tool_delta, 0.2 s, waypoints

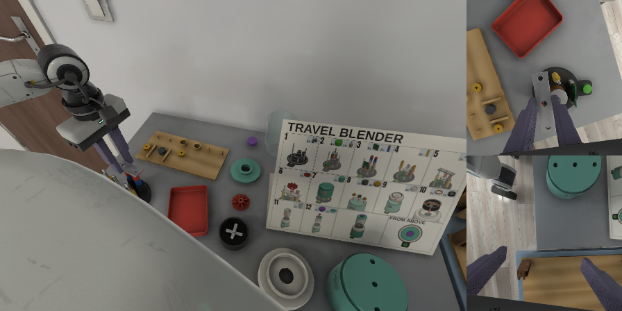R 435 394 -22, 0 100 0, 43 0 90, 128. L -284 447 362, 1 100 0, -46 1 -89, 25. Base. Head 36 49. Camera 1358, 0 75 66, 100 0 0

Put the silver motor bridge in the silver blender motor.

R500500500500500500500 L485525501499500506475 B500500500
